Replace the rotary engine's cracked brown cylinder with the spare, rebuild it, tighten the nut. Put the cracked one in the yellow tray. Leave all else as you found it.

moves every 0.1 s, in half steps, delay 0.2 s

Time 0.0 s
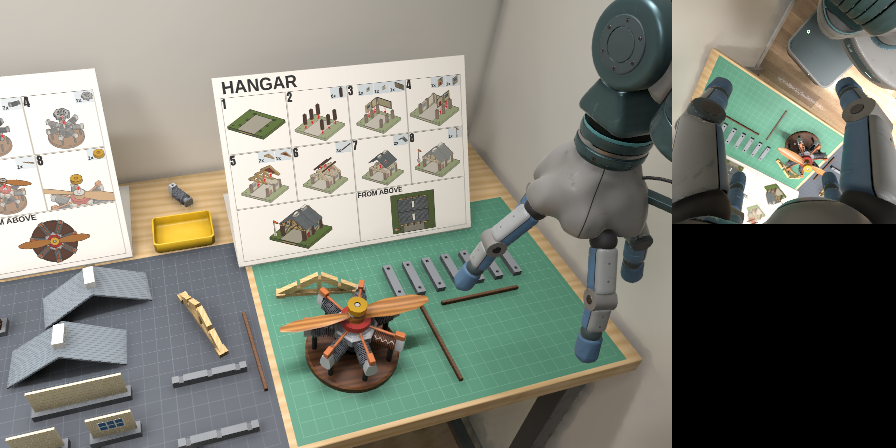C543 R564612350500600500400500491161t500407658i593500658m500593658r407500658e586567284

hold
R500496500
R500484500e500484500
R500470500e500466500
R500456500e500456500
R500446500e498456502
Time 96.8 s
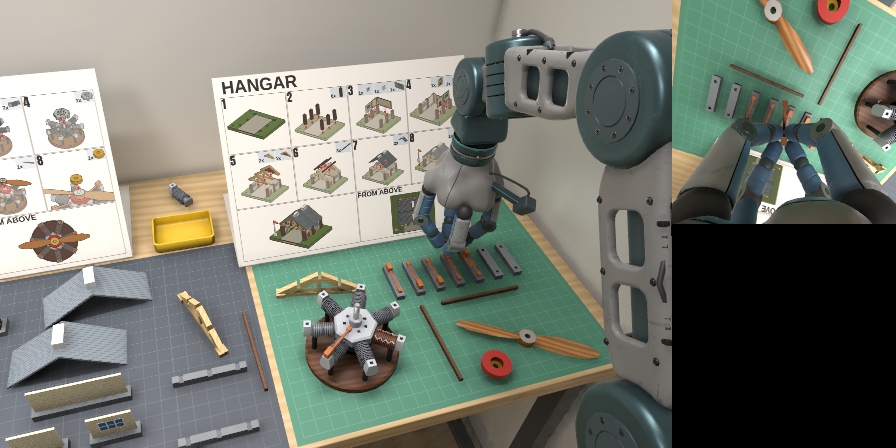C543 R556654405501600499401501516011t500485658i514500658m500515658r484500658e565555342

R558540541502530500500
R535532525502518500500
R514524512502508500500
R503514504
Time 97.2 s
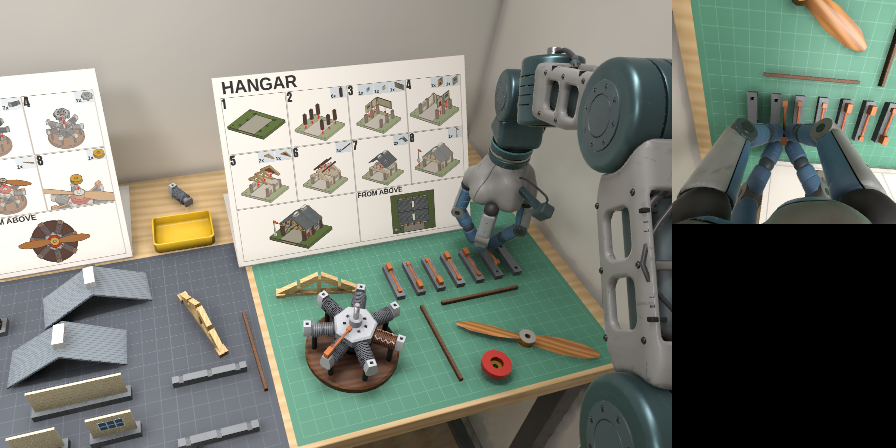C543 R573663416500600499410501544011t500485658i514500658m500515658r484500658e572566352

hold
hold
hold
hold
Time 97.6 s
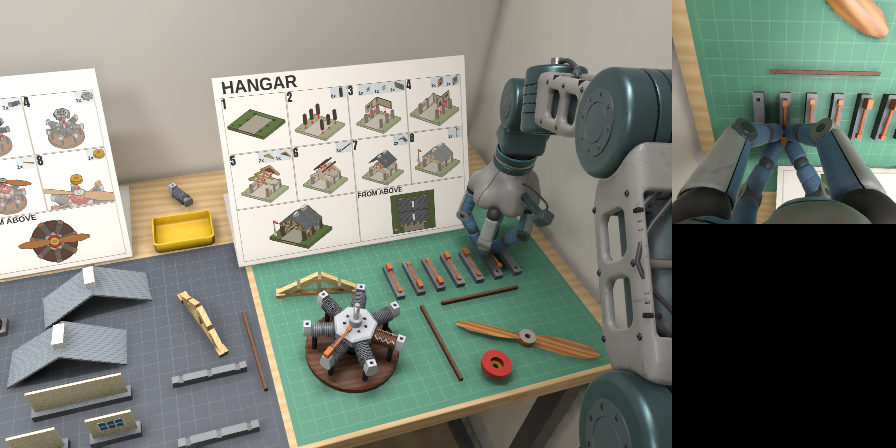C543 R575667417500600500412501547011t500485658i514500658m500515658r484500658e573568354

R498504502
R498508502500498500500
R498508500
R500506498
R500506500
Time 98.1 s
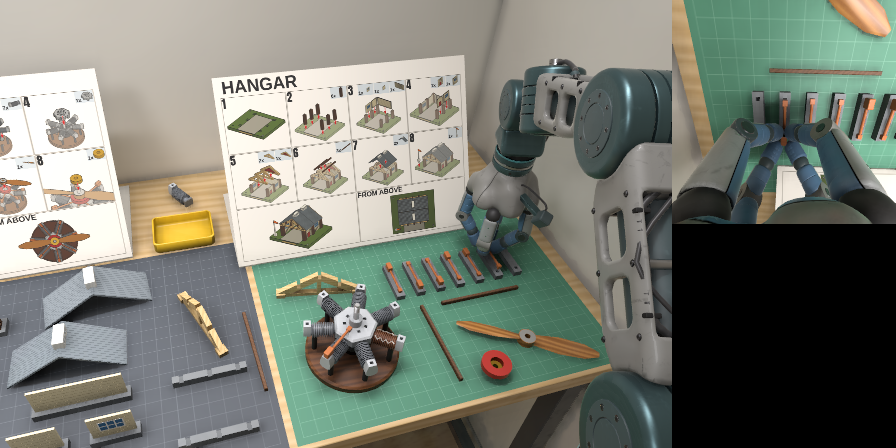C543 R575668418501600500411501546011t500485658i514500658m500515658r484500658e573569354

R500508500
R500506500
hold
hold
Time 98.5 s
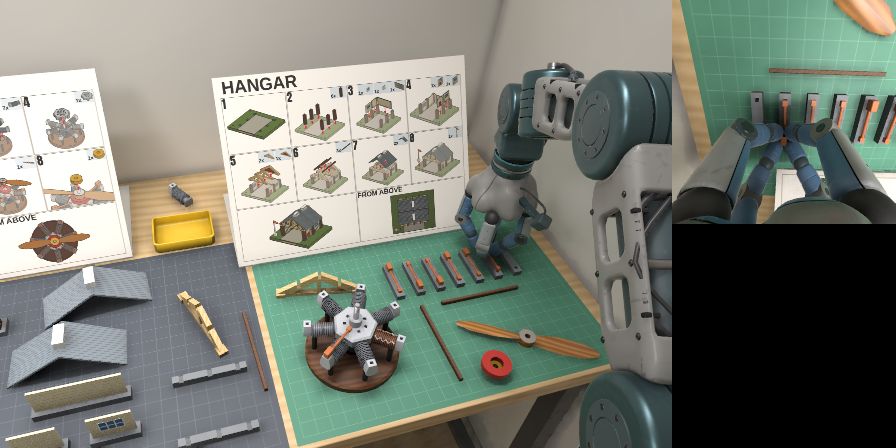C543 R575669418501600500411501546011t500485658i514500658m500515658r484500658e573569355

Rt500502499i498500499m500497499r503500499
Rt500499500i500500501m500499500r501500500
R500500500t500498500i502500500m500502500r498500500
R500498500t500496500i505500500m500504500r496500500
R500488500t500494499i507500499m500506499r494500499
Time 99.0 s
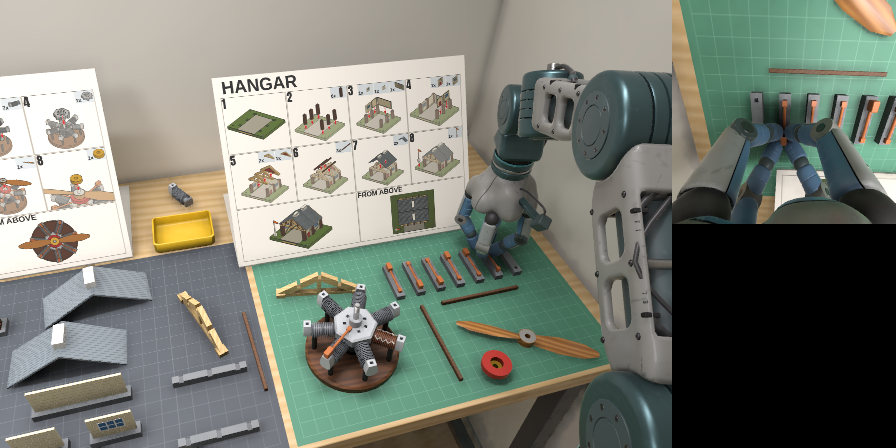C543 R575669418501600500411501546012t500485658i514500658m500516658r483500658e573569355

R497476496500496500500t500496500i506500500r496500499
R483462485500484500500t500498500i503500500m500502499r499500499e500476478
R466452469500470500500
R447446450500450500500
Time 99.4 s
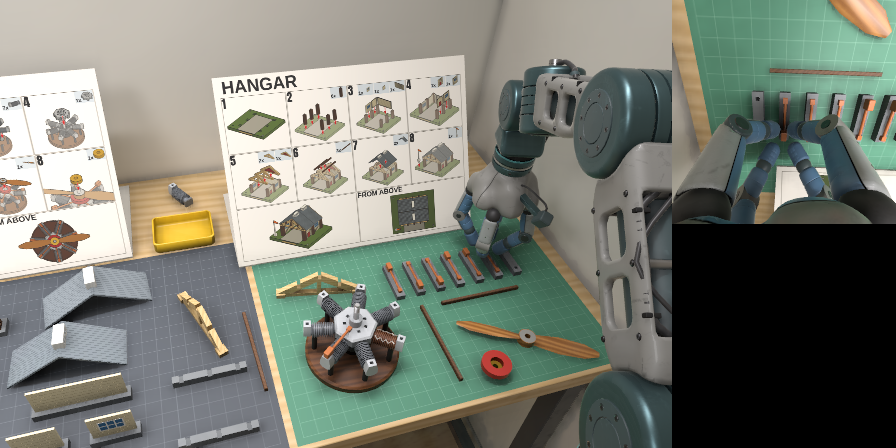C543 R574667417500600500411501545023t500479657i520500657m500521658r478500658e573568354

R430444435500434500500
R418446425498424500500
R415448419498420500500
R411454418498416500500
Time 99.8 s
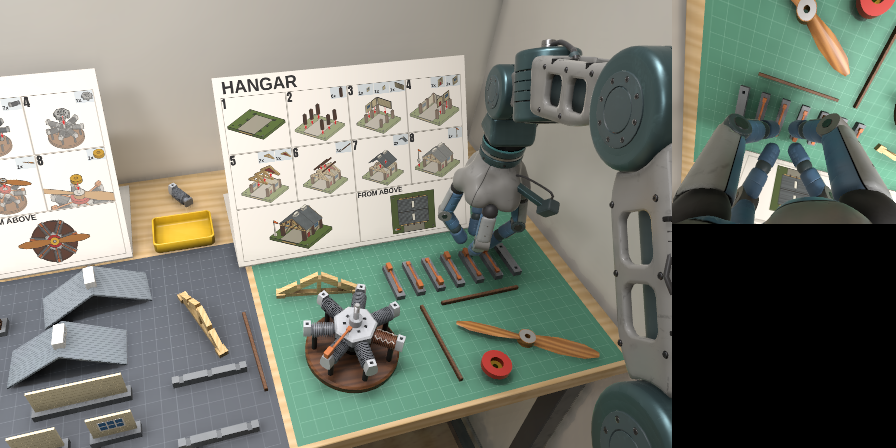C543 R564656408501600501401501512023t500479658i521500657m500521657r478500657e570557343

R409458416498414500500
R408462414498414500500
R406466414498414500500
R406472412498412500500
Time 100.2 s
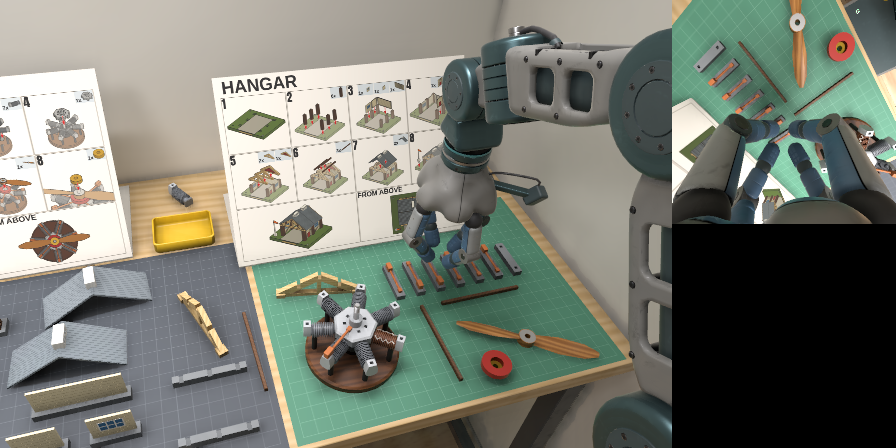C543 R545646390500600501412501453023t500479658i521500657m500521657r478500657e565548329

R406478412498412500500
R406490412498412500500
R408504414498414498500
R421526428498426498500
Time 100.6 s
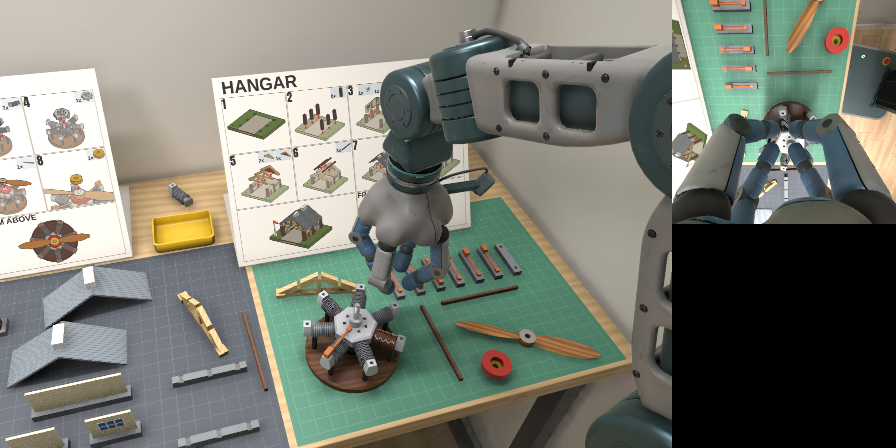C543 R526640372500600501458501409023t500479658i521500657m500521657r478500657e561543317

R440542445498444500500
R466548469498468502500
R487544486498488502500
R497526496
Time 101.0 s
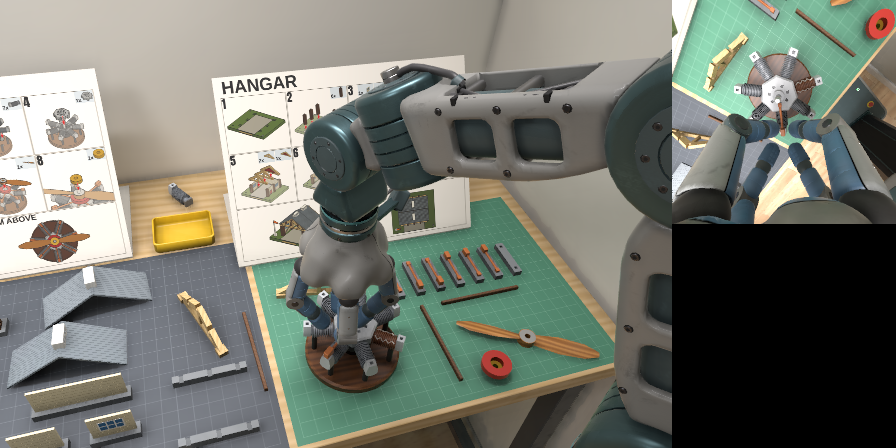C543 R509644356501600500511500401023t500479658i521500657m500521657r478500657e554542314

R500508500500500500500
hold
hold
hold
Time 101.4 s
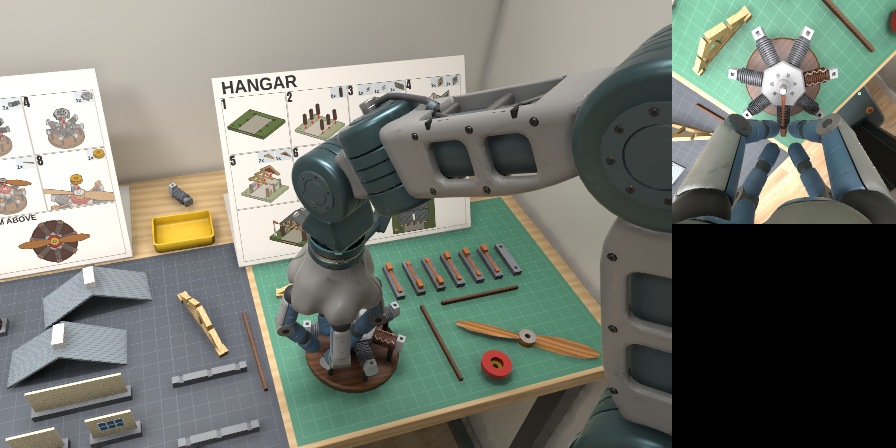C543 R507650354501600500517500401023t500479658i521500657m500521657r478500657e551544316

R500510500
R500520500
R500522500
R500518500t500506500i495500500m500496500r505500500
R500512500
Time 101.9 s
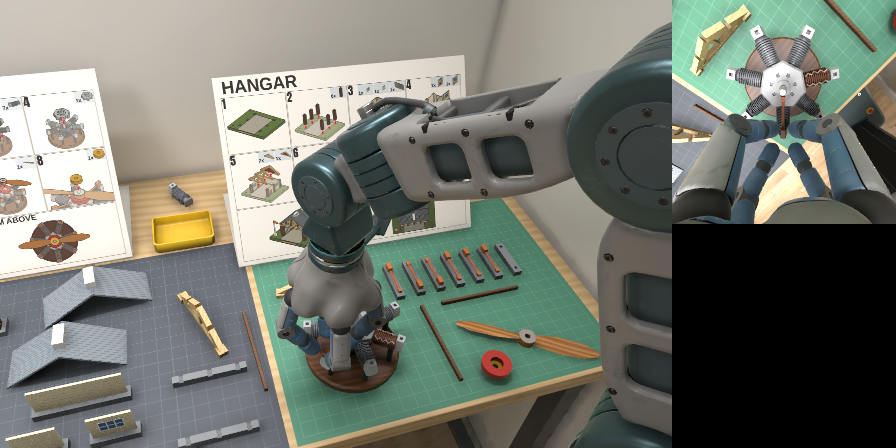C543 R507652354500600500517500401023t500479658i521500657m500521657r478500657e550544316

R500508500t500506500i495500500m500496500r505500500
Rt500506500i495500500m500496501r505500500
Rt500501499i495500500m500496500r505500500
Rt500502499i499500500m500499500r501500500
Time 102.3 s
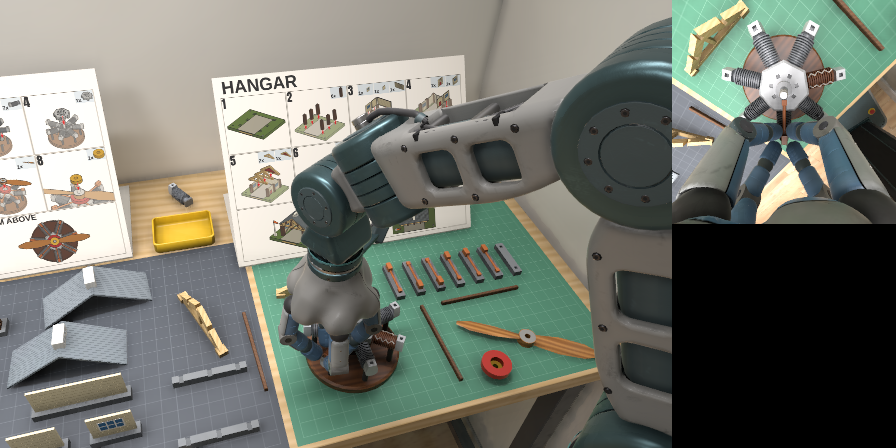C543 R507655354500600500517500401014t500485658i517500658m500517657r483500657e549545317

Rt500505497i495500497m500495497r505500497
hold
hold
Rt500504499r504500498
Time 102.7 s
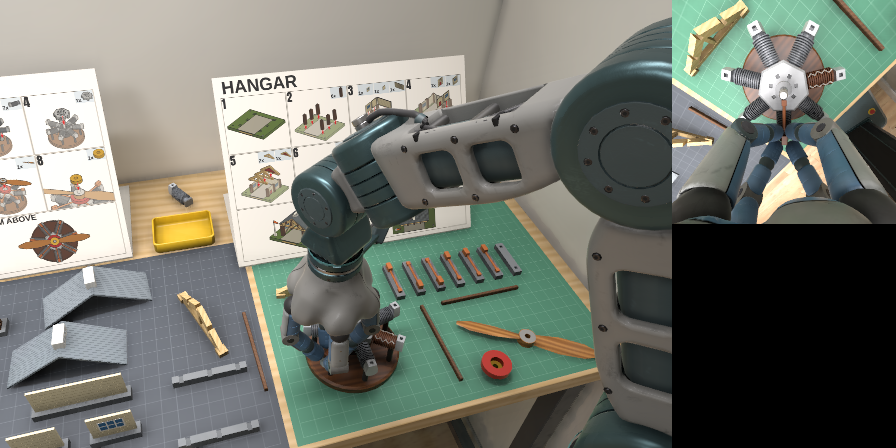C543 R507655354500600500517500401012t500486658i516500658m500517658r485500658e549545317

hold
hold
R500492500
R500482498
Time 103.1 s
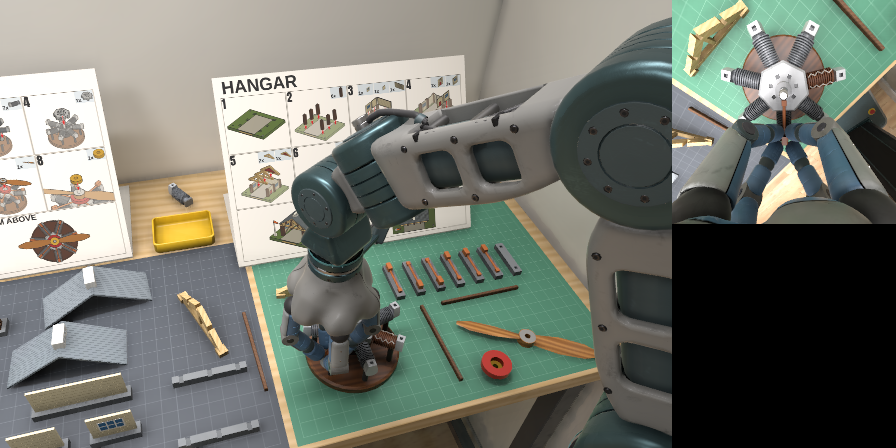C543 R507655354500600500517500401011t500486658i515500658m500516657r485500657e549545317

R495468493
R492454489500502500500
R504438499500508500500
R523430518500520500500
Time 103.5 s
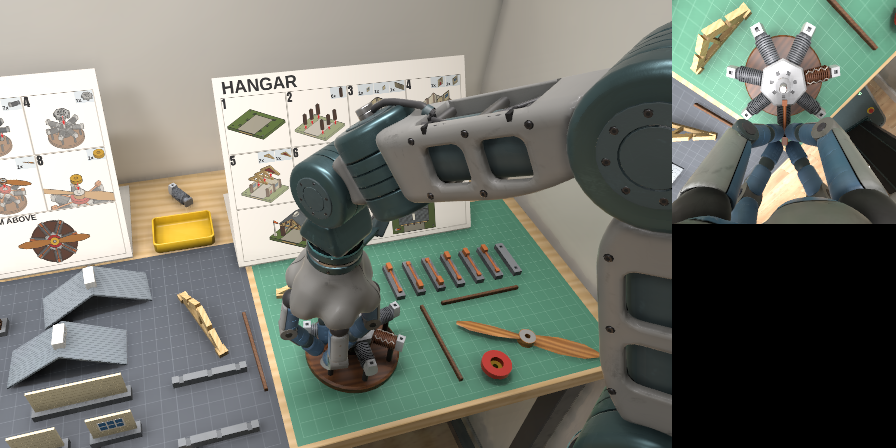C543 R506650353500600500517500401011t500486658i515500658m500516657r485500657e551544316

R555446550500546500500
R581474573498568500500
R596498585498578500500
R600512587500580498500
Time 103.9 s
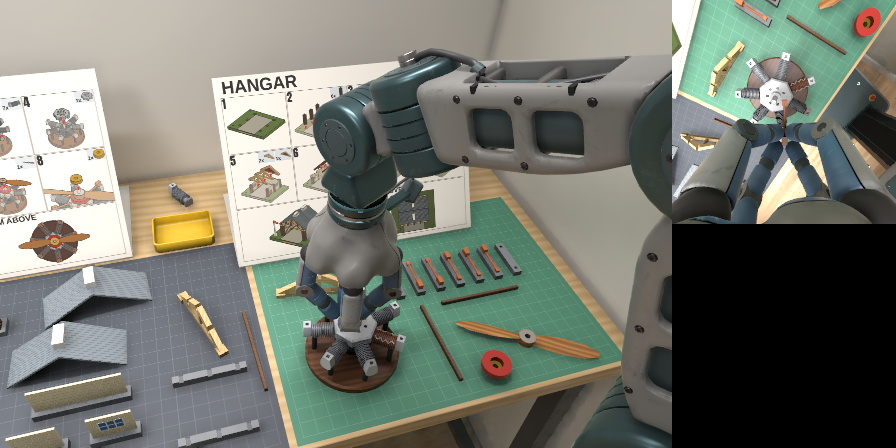C543 R514638360500600500493500400011t500486658i515500658m500516657r485500657e557541312

R598522585500580498500
R595528583500580500500
R597532583502580500500
R595534581502578498500
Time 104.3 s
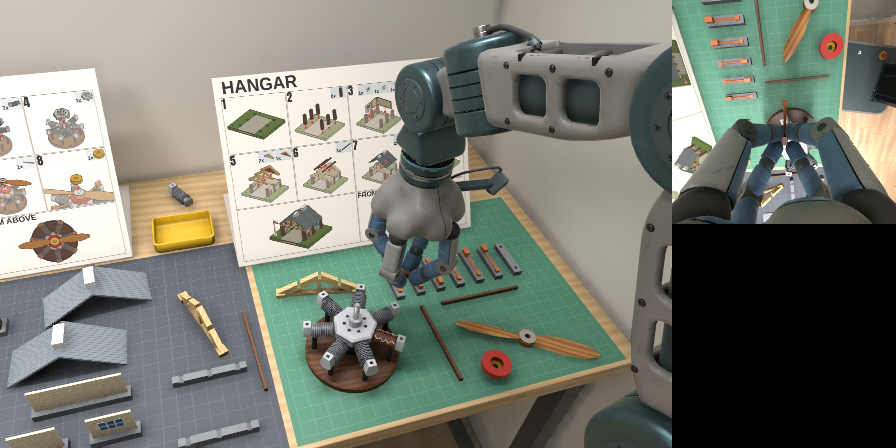C543 R535641378500600499438499421011t500486658i515500658m500516657r485500657e562543319

R593536580502578498500e529534562
R593540580502578500500e533540563
R595544579502576500500
R589546580502574500500
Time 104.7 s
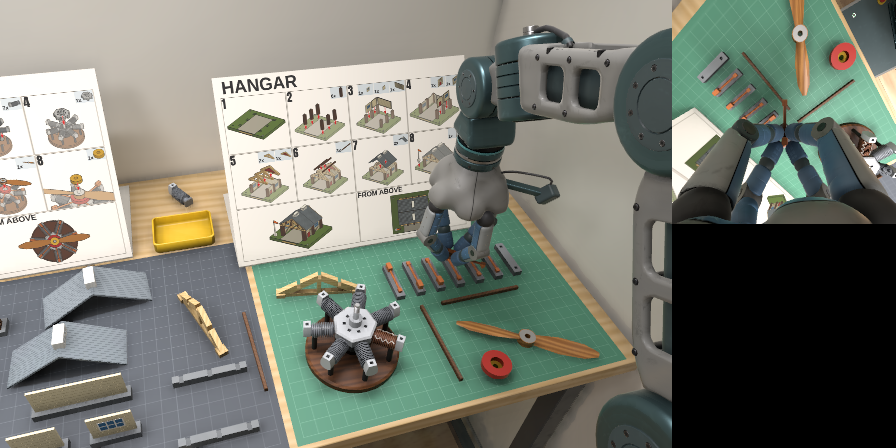C543 R555649395500600499405500469011t500486658i515500658m500516657r485500657e567549332

R582546575502572500500
R581544570502568500500
R567542558502556500500
R548538545502544500500
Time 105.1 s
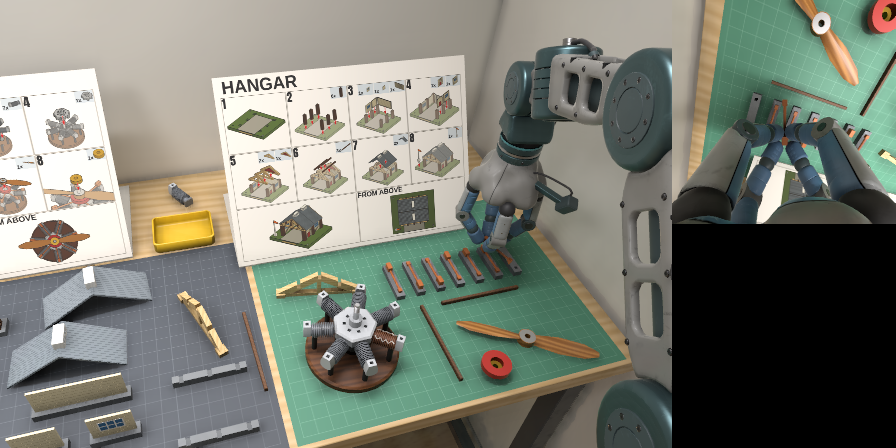C543 R574658412499600498403500523011t500486658i515500658m500516657r485500657e574560346

R527530528502526500500
R511524514502510498500
R501514504502502498500
R498504500502500500500
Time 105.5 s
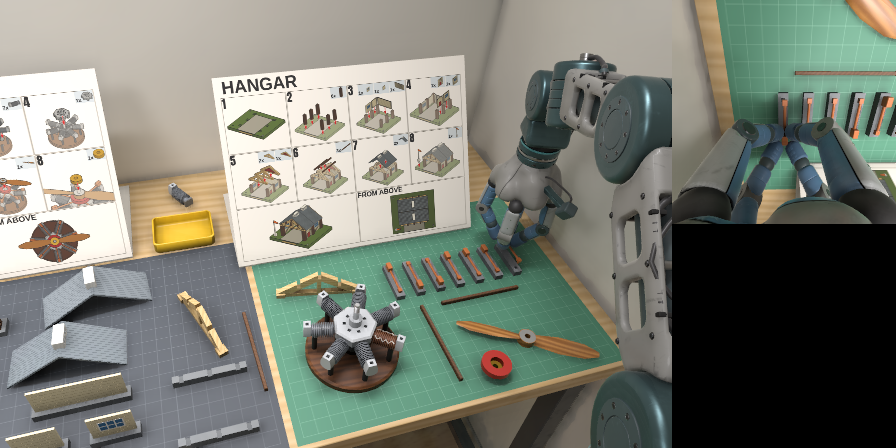C543 R583666420499600499413500549011t500486658i515500658m500516657r485500657e578571354

R500500500502500500500
hold
hold
hold
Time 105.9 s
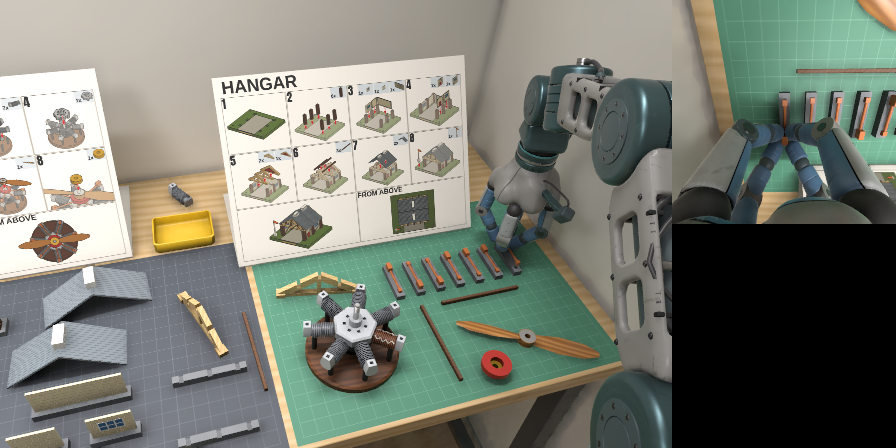C543 R583667420500600500413500549011t500486658i515500658m500516657r485500657e578572355

R500502500500498500500
R500506500
R500508500
R500508500
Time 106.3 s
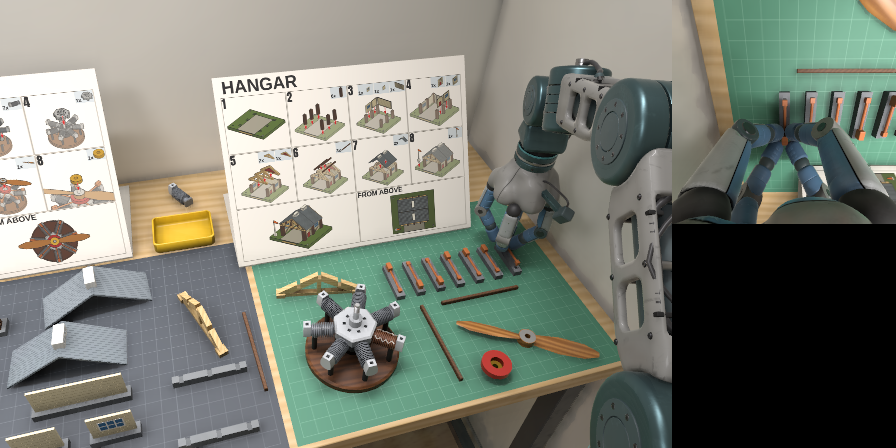C543 R583667420500600500413500549011t500486658i515500658m500516657r485500657e578572355

R500508500
R500506500
R500504500
hold
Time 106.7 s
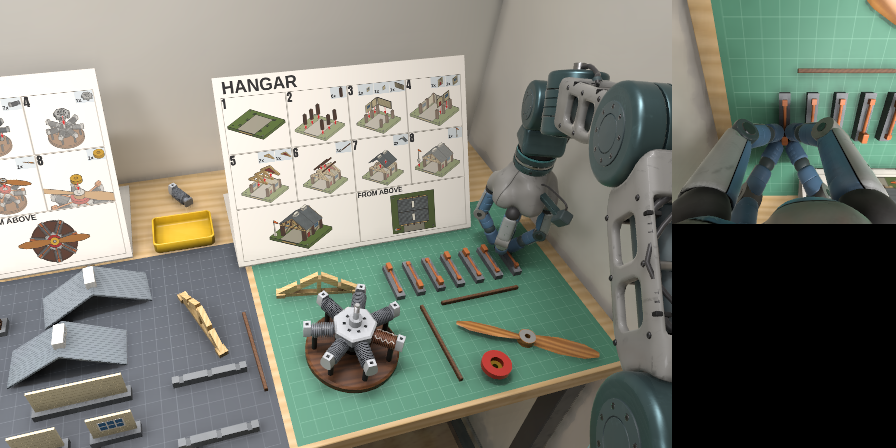C543 R583669420500600500413500549011t500486658i515500658m500516657r485500657e578572356

R500502500
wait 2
Rt500502499i498500499m500497499r502500499
R500500500t500501500i500500501m500501500r501500500
Rt500498500i502500500m500502500r498500500
R500498500t500496500i504500500m500504500r496500500
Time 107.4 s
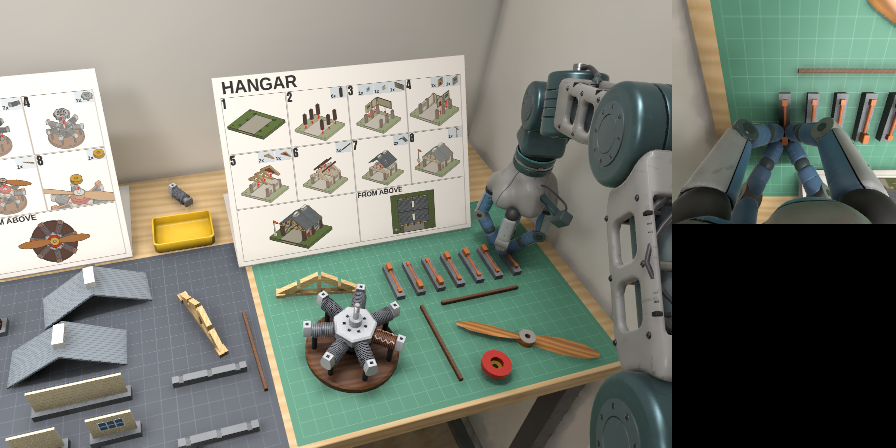C543 R583669420500600500413500549011t500486658i515500657m500516657r485500657e578573356

R500488498t500492499i507500499m500506499r494500499
R495476495500502500500t500496500i504500500m500503500r497500500
R477468482500510500500t500495499i504500500m500503500r496500500
R456464467500522500500m500501500
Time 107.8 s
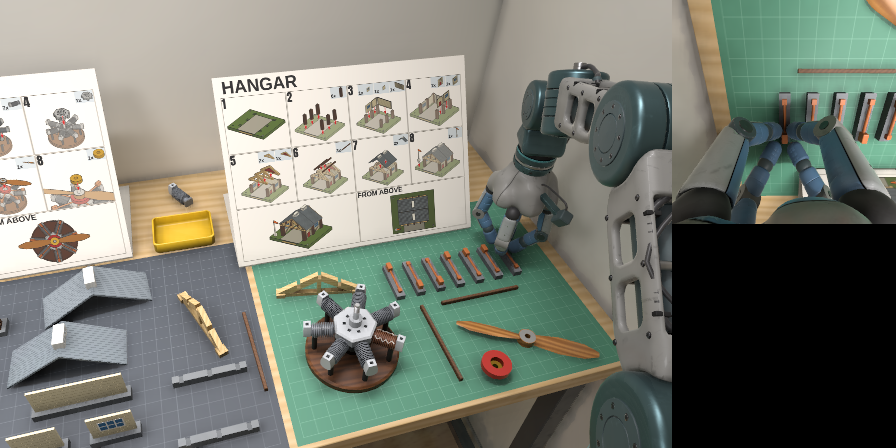C543 R583668420500600500413500549020t500482658i519500657m500520657r481500657e578572355

R432458449500532500500
R418454437500540500500
R407452429500546500500
R402454423498548500500
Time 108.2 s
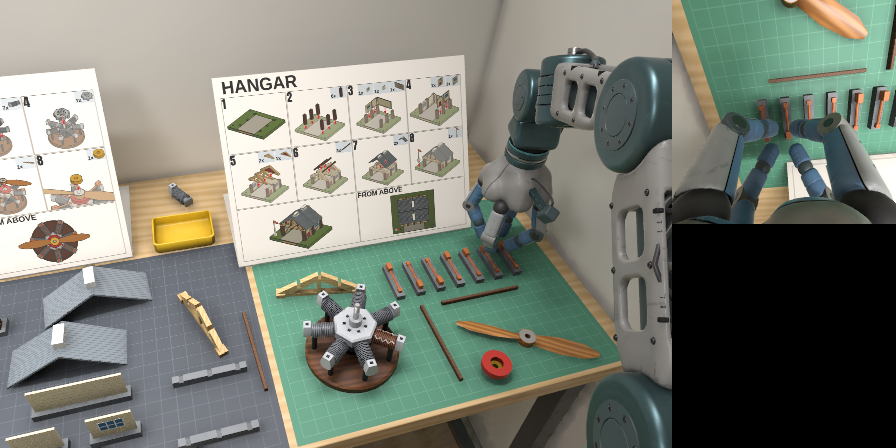C543 R575661413500600500421500561027t500477657i523500657m500523657r478500657e574562349

R402456421498550500500
R400458422498550500500
R400462422498550500500
R397468420496550501500
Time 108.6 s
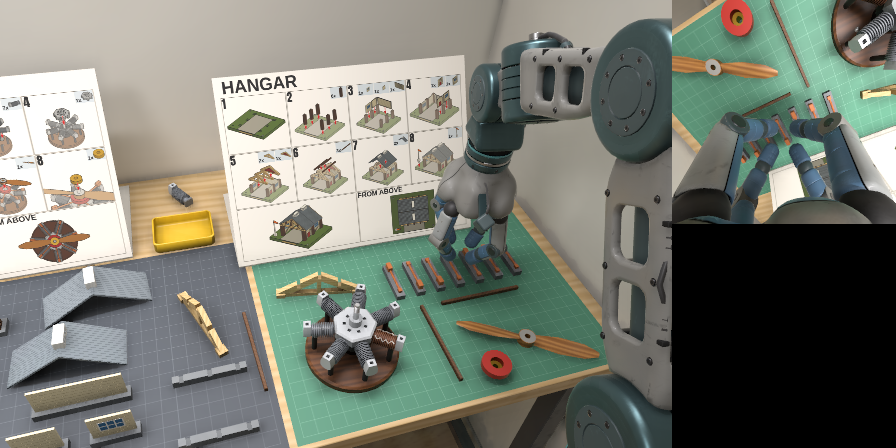C543 R555651398500600501446499584027t500477657i523500657m500523657r477500657e564549335

R397474420496550501500
R399482420498550500500
R409496428498546500500e469490461
R423512440498538500500e472496478
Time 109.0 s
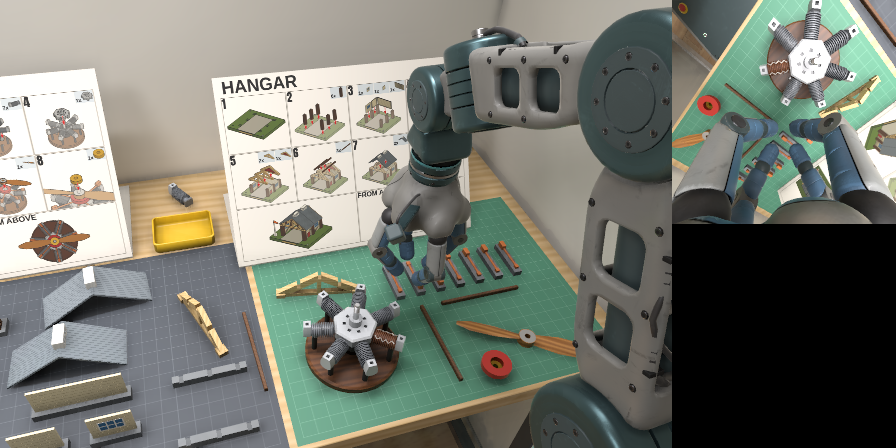C543 R533644381500600500481500598027t500477657i523500657m500523657r477500657e554542322

R451528464498524500500
R477536482498512500500
R493526493
R500508498500500502500
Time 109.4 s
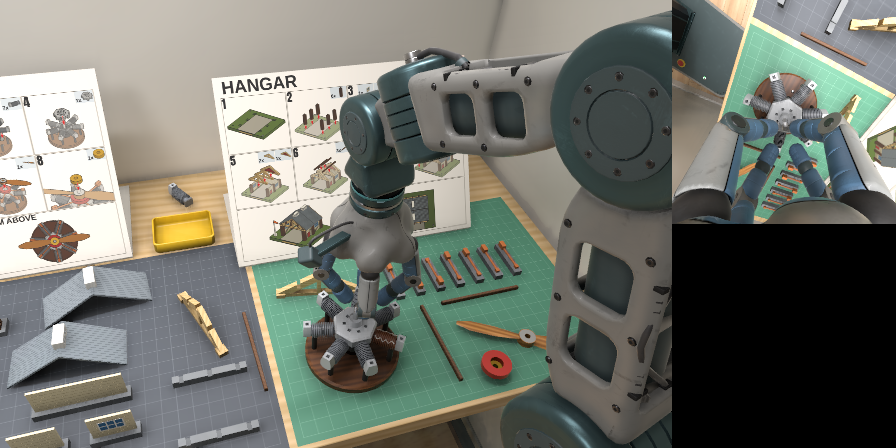C543 R517646368501600500508500600027t500477657i523500657m500523657r477500657e548541316

hold
hold
R500500502
R500506502
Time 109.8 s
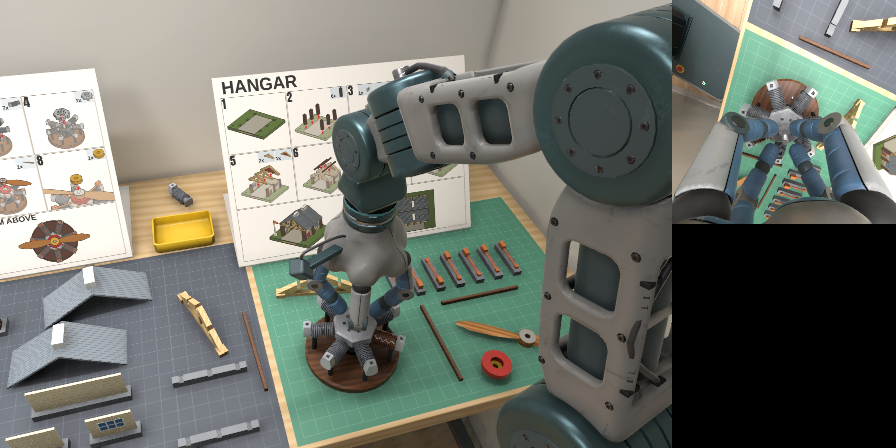C543 R516649367500600500510500600027t500477657i523500657m500523657r477500657e546542317

R500516500
R500522500500498500500
R498520500
R500516500t500504500i495500500m500496500r505500500
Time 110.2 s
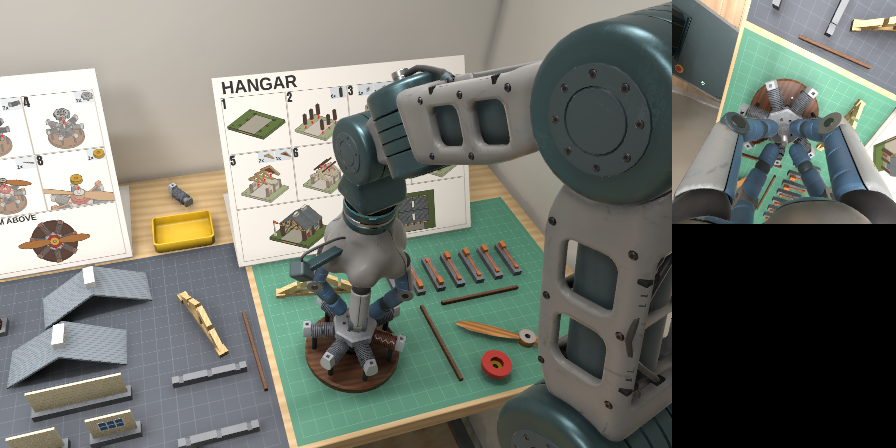C543 R516651367500600500510500600027t500477657i523500657m500523657r477500657e546542318

R500512500
Rt500504500i495500500m500496500r505500500
Rt500504500i495500500m500495500r505500500
Rt500504500i495500500r505500500
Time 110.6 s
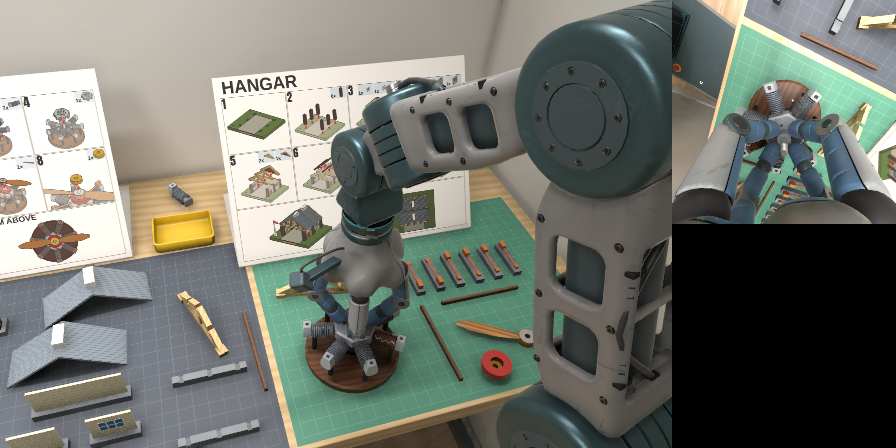C543 R516654367500600500509500600022t500480657i520500658m500520657r480500657e545543320

Rt500504500i495500500m500495500r505500500
Rt500501500i498500499m500499500r502500499
Rt500503498i493500496m500495497r507500496
Rt500504497i491500495m500492496r509500495
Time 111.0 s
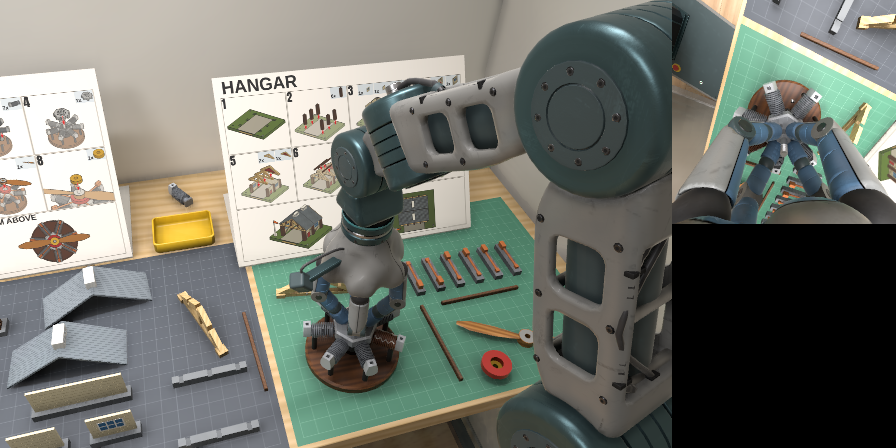C543 R516654367500600500509500600013t500484657i516500658m500516657r484500658e545543320

hold
R500492500
R500486500m500494497
R500482500
R500482500
R500482500
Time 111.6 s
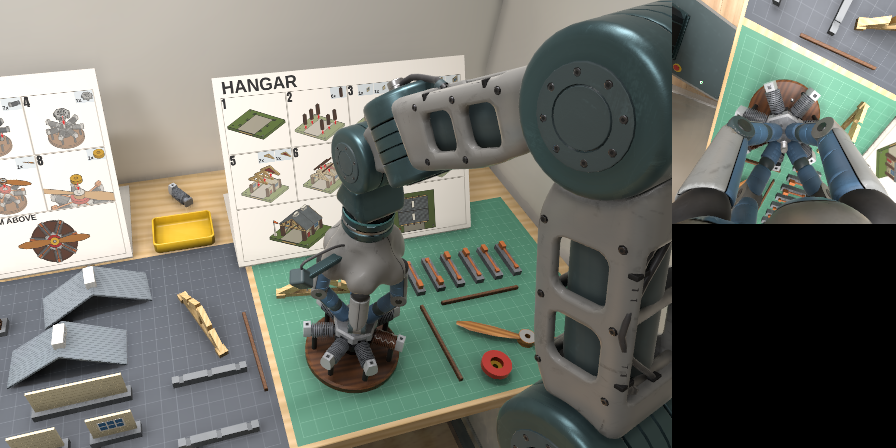C543 R516653367500600500509500600013t500484657i516500658m500515657r485500658e545542319

R500482500
R500484500
R500482500
R500474500
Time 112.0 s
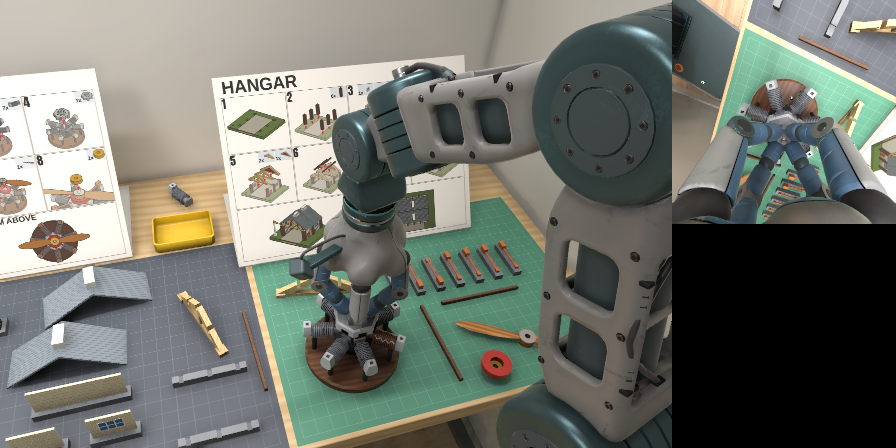C543 R516649367500600500509500600013t500484657i516500658m500515657r485500658e546542317

R500462500
R500444500
R506434497500498500500
R536460486500486500500
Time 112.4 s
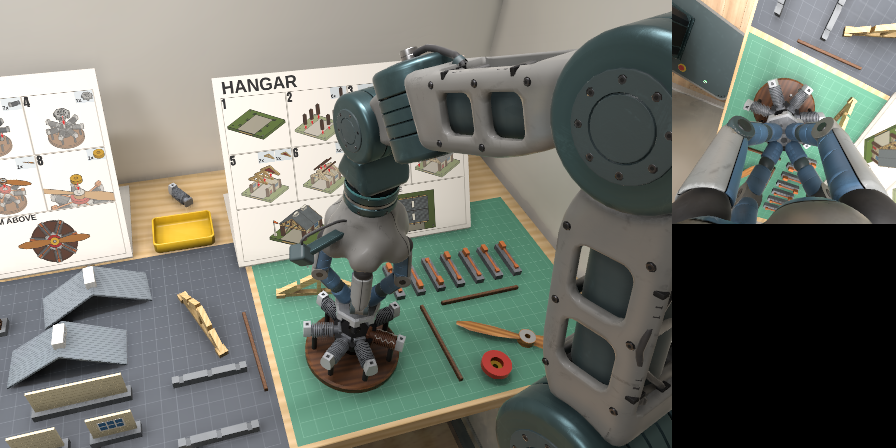C543 R516642368500600500509500600013t500484657i516500658m500516657r485500658e548541315

R570500472500474500500
R591538464498468500500
R593560462500466500500
R583578466500468500500
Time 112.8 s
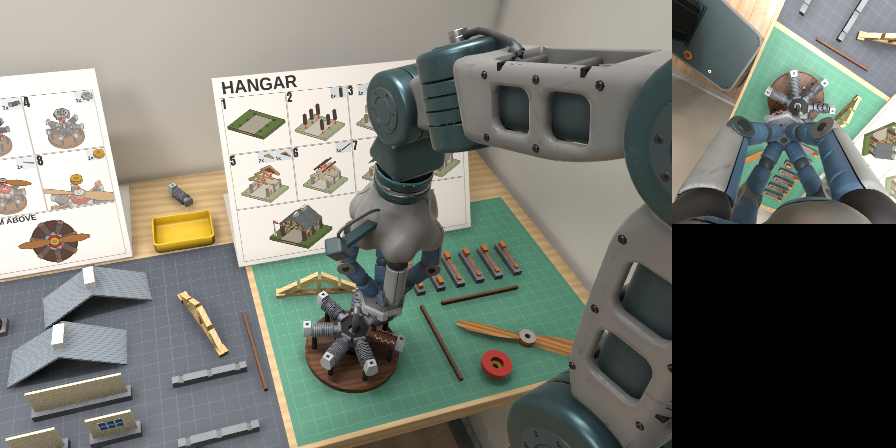C543 R526637364500600501496499600013t500484657i516500658m500515657r485500658e555539307

R568586470500474500500
R540588483500484500500
R513582494e492512562
R502566498e494516558
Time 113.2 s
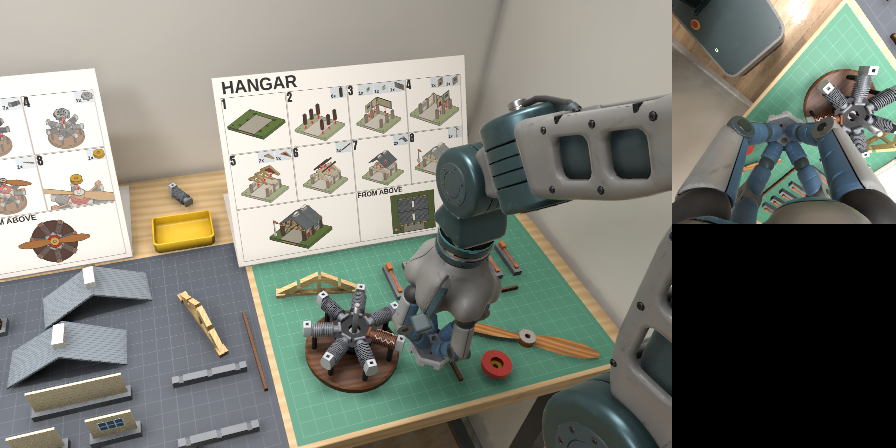C543 R542654357499600500475499597013t500484657i516500658m500515657r485500658e563539307

R500546500e495516541
R500526500e498512523
R498514500e502506512
R500506500e501504506
